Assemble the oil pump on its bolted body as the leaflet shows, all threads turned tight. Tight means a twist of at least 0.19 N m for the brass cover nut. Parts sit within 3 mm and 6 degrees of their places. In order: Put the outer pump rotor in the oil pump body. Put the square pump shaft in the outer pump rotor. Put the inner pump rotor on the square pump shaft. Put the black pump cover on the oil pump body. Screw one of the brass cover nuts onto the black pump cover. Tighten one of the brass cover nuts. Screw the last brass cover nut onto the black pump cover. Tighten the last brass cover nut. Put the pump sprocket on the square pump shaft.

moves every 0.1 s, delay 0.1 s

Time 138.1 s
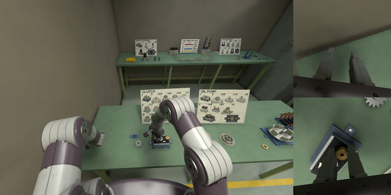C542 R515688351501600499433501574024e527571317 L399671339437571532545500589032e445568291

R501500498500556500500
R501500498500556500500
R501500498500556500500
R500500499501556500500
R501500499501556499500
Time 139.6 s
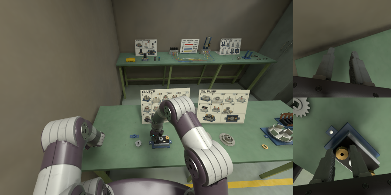C542 R515688351501600499545501589032e527572316 L399671339437571532545500589032e444568291

R500500500500444500500
R501499500500444500500
R501499499499444500500
R501499499499444500500
R500499499500444501500
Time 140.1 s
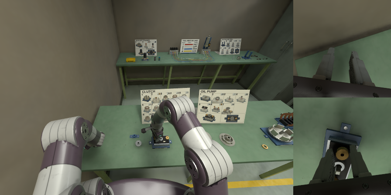C542 R515688351501600499447501585032e527572316 L399671339437571532545500589032e444568291

R500499499500444501500
R501499499500444500500
R501499499500444500500
R501499499499444500500
R501500499499444500500
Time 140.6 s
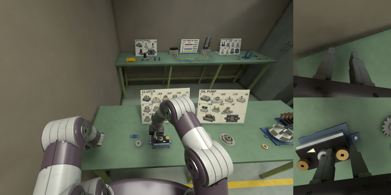C542 R515688351500600499400500498032e527571316 L399671339437571532545500589032e444568291

R500500499500444500500
R500499499500444500500
R501499499500444500500
R501499499500444500500
R501499499500444500500
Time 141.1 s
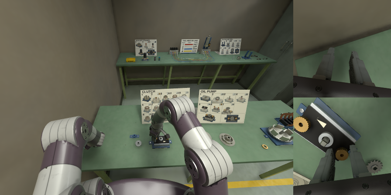C542 R515688351501600499450499414032e527572317 L399671339437571532545500589032e445568291

R500499499500444500500
R500499500500444500500
R501499499500444500500
R501499499500445500500
R501499499500444500500
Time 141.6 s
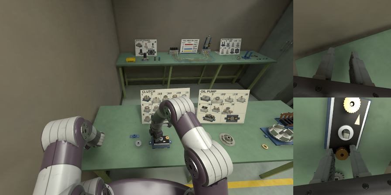C542 R515688351501600499548499412032e527572316 L399671339437571532545500589032e445568291

R500499499500444500500
R500500499500444501500
R501500499500452501483
R501499499500490500500
R501499499500531500500
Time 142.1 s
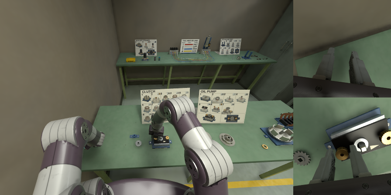C542 R515688351500600499600499492024e527572316 L399671339437571532545500589032e445568291

R501499499500552500500
R501499499500556500500
R501499499500557500500
R501499499500556500500
R501499499500556499500
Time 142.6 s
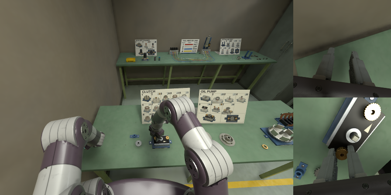C542 R515688351500600499563499422023e527572316 L399671339437571532545500589032e445568291

R501499499500556499500
R502499499500556500500
R502499499500556500500
R502499499501556500500
R502499498501556499500
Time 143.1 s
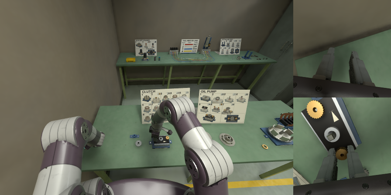C542 R515688351500600499466499406023e527572316 L399671339437571532545500589032e445568291

R501499498500556500500
R501499498500556500500
R501499498500556500500
R501499498500556500500
R501499498500556500500
